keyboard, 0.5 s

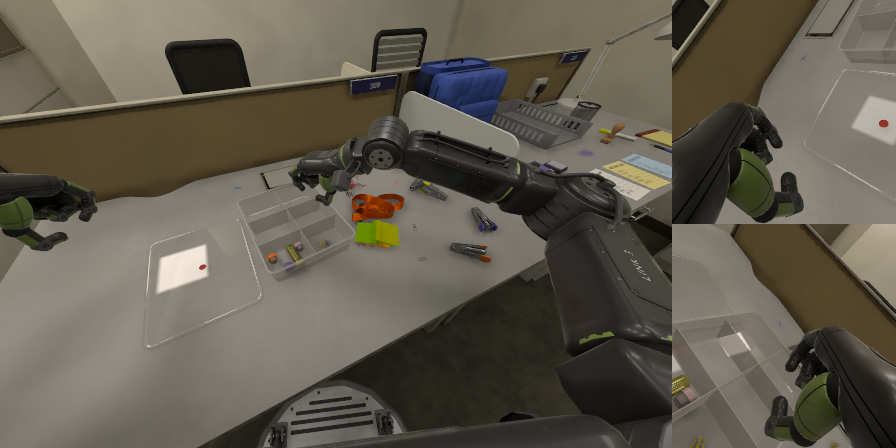R -60 328 409, -23 96 14, -83 -27 49, 18, tips 17 24 106, 17 70 108, 6 43 74, -10 40 66, -22 39 59. L -435 280 254, 0 100 0, -8 0 -100, 17, tips 17 -24 107, 17 -69 107, 7 -43 74, -10 -40 66, -22 -39 60. Base. Head -6 46. Camera 440, 0 72 70, 100 0 0

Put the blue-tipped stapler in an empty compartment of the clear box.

R> z52 thumb -1 -34 16 index -1 34 13 L> a1
